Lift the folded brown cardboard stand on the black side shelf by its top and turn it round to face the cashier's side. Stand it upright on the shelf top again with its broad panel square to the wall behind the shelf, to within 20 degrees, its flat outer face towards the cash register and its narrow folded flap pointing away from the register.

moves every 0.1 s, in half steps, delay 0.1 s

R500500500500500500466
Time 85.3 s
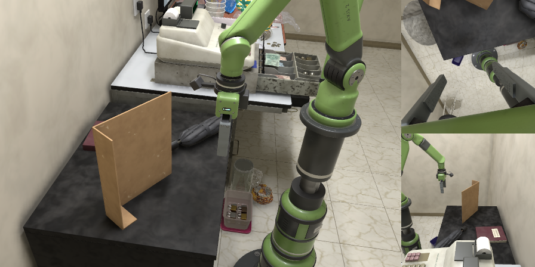C536 R522634427500600500514500599104

R494494501500496500500
R482486504500492500500
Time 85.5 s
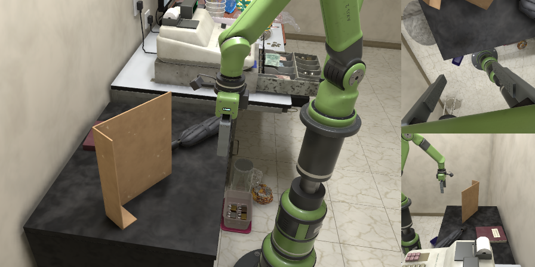C536 R522634427500600500514500599104

R459470509500480502500
R433456515501468504500
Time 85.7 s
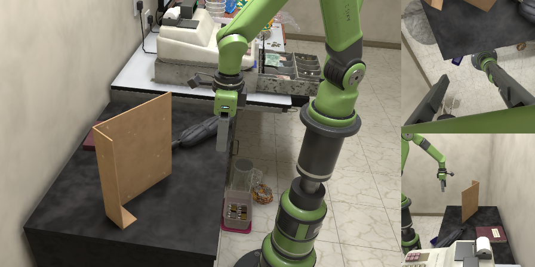C536 R520632428500600500512500599089

R408446520501456504500
R390446524501448504500
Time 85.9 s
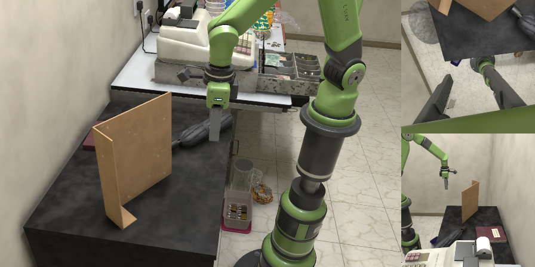C536 R513627429499600500499500600070

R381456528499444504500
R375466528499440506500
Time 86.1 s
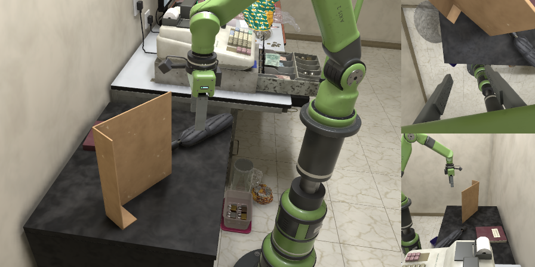C536 R502622432498600500481500598070

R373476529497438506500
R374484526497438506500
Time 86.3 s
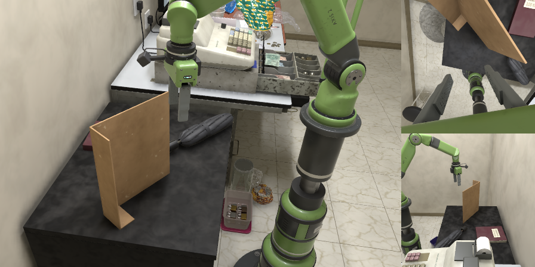C536 R489619435496600498462500592070

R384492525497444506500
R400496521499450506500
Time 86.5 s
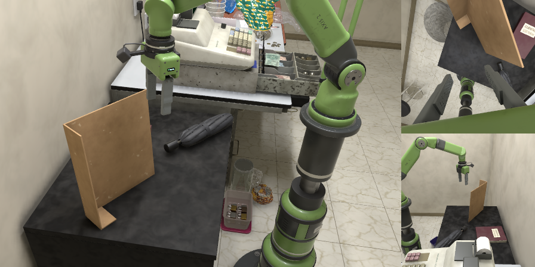C536 R478617437495600496444501583070

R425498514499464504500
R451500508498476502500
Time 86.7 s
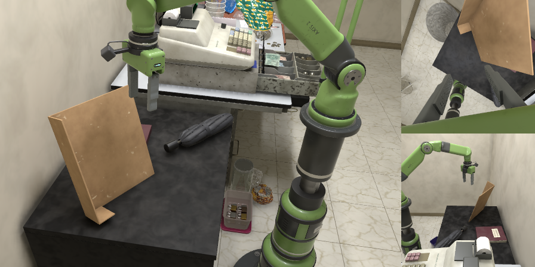C536 R469617439495600494432500573070

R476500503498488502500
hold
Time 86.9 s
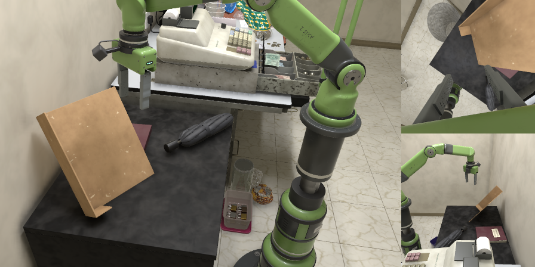C536 R465617440495600493427501568070

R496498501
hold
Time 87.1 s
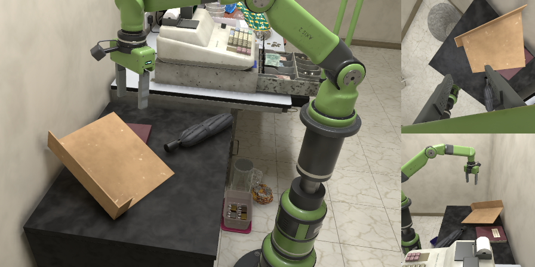C536 R464617440494600493426500567070

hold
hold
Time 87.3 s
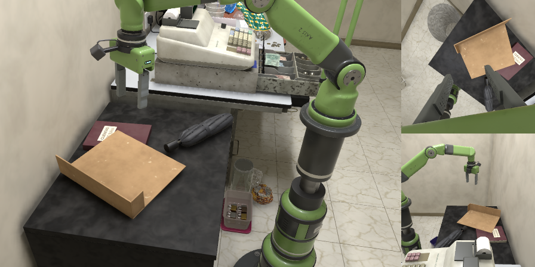C536 R464617440494600493426500568070

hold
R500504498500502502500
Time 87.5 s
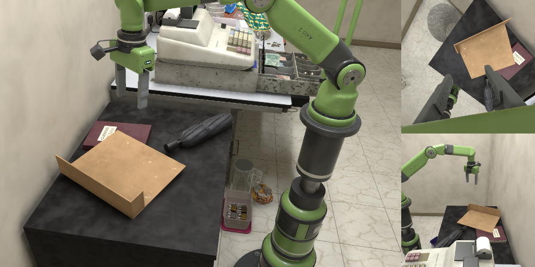C536 R464617440494600493426500568070

R497510496501506504500
R497522490501514508500
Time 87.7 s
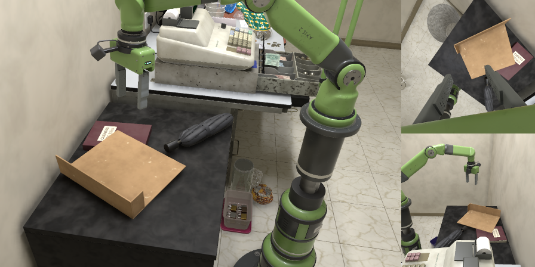C536 R464618440493600493427500568070

R494532487499522510500
R491548481500530516500
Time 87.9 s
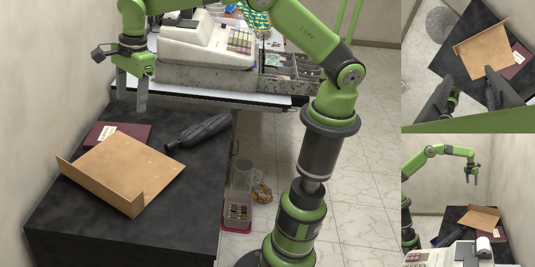C536 R463620439490599494431498572070

R487558479501536520500
R487568476501542522500
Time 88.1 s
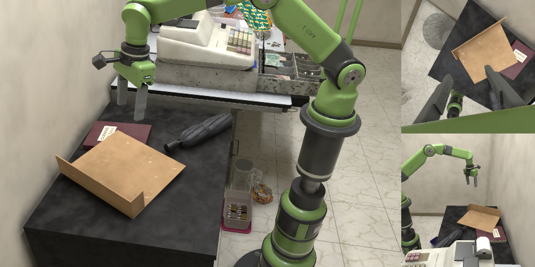C536 R462625438485599496439494579070

R487568476499546524500
R489568477499544524500
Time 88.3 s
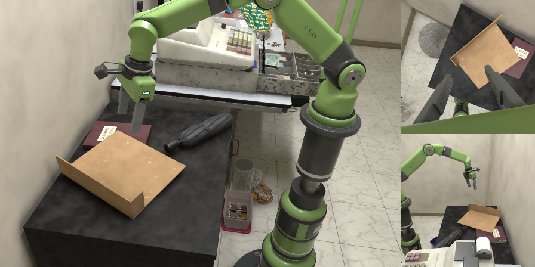C536 R461631435477597499451490587070

R489564477501542522500
R489558481501540520500
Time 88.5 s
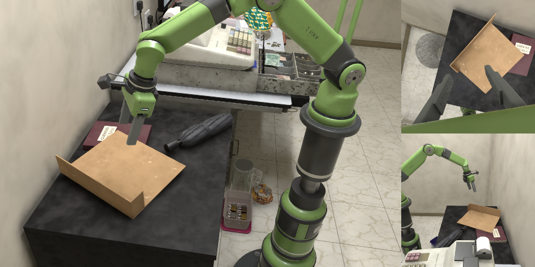C536 R460638433469595503465486593070

R490556483501538520500
R492554483501536520500
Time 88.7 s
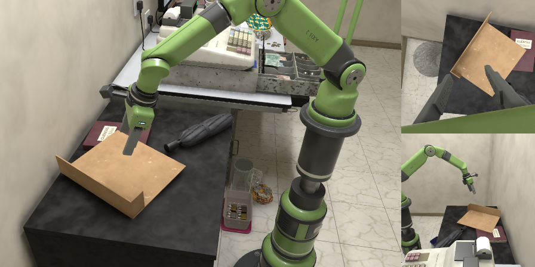C536 R459644431464593507479484596070

R492554483500534518500
R492552483498536518500
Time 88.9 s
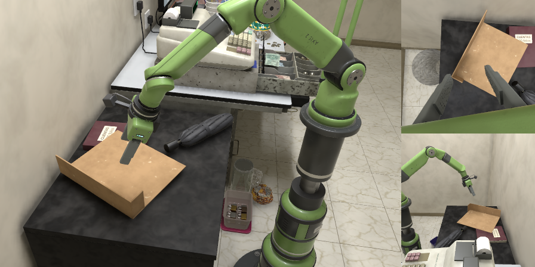C536 R458649430459590512491483598070

R494554483499536520500
R491558481499540522500
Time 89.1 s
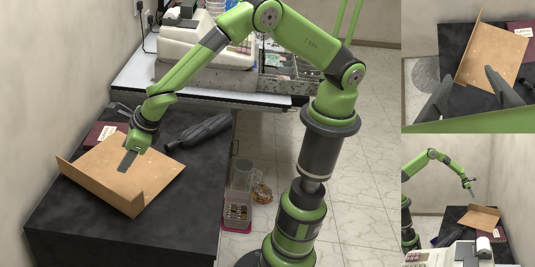C536 R457654428456588517503483598070

R491562481501542522500
R493566481501544524500
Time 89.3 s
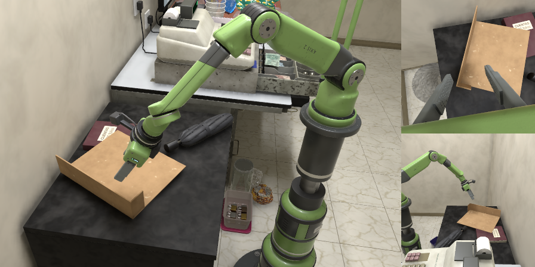C536 R457660426452585523517483597070

R493566481499544524500
R496560482499542522500
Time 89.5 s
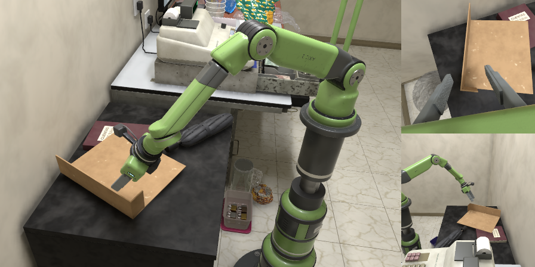C536 R456666424449581531532485593070

R494552485498536518500
R498538488500526514500
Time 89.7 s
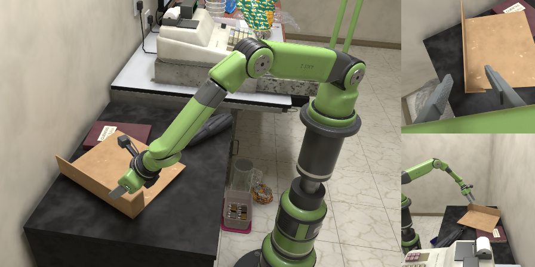C536 R455672423449577538546488588070

R499524494501516510500
R499512496501508504500
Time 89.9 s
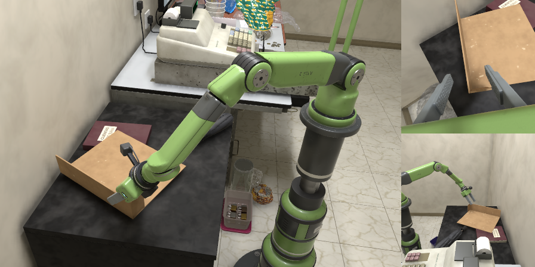C536 R455675422448575542554490584070

hold
hold
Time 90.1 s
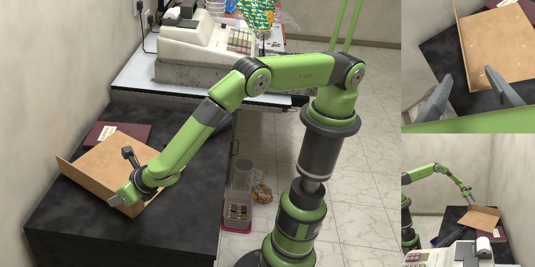C536 R455676421449574543556490583070

hold
R489514508498500502480
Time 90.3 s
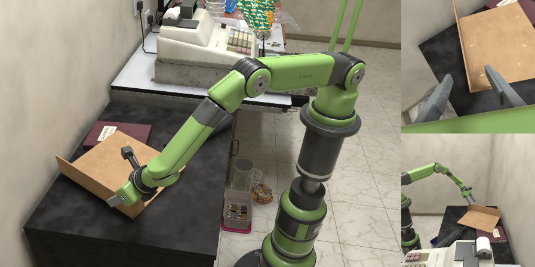C536 R455676421449574543556490583070

R478530517499500504470
R467546526
